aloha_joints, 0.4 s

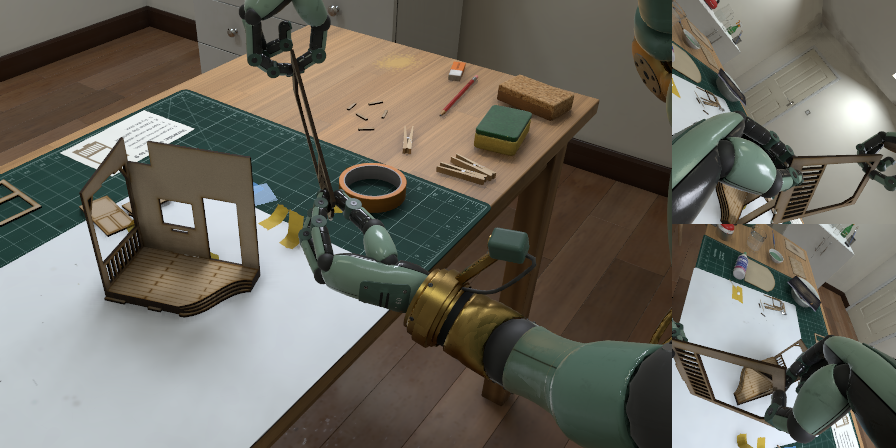R joints 150 -18 -37 80 -127 64 139, 460 -198 266, -15 4 -99, 98 10 -15, 0, tips 15 31 90, 16 42 91, 6 37 56. L joints 95 15 50 108 138 -67 -118, 437 -86 196, 16 -95 27, -99 -15 8, 0, tips 13 -32 104, 18 -45 105, 3 -44 105. Torso joints 585. Camera 504 415 543, -11 -80 -59, -99 14 0
[1.666, 0.265, 0.874, 1.886, 2.411, -1.175, -2.068, 0.00, 0.013, -0.032, 0.104, 0.018, -0.045, 0.105, 0.003, -0.044, 0.105, 2.611, -0.318, -0.654, 1.392, -2.223, 1.119, 2.422, 0.00, 0.015, 0.031, 0.090, 0.016, 0.042, 0.091, 0.006, 0.037, 0.056, 0.585]

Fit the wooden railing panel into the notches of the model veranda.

[1.666, 0.264, 0.874, 1.886, 2.411, -1.175, -2.068, 0.17, 0.013, -0.023, 0.104, 0.018, -0.054, 0.105, 0.003, -0.053, 0.105, 2.611, -0.318, -0.654, 1.392, -2.223, 1.119, 2.422, 0.00, 0.015, 0.035, 0.088, 0.017, 0.038, 0.089, 0.006, 0.037, 0.054, 0.585]
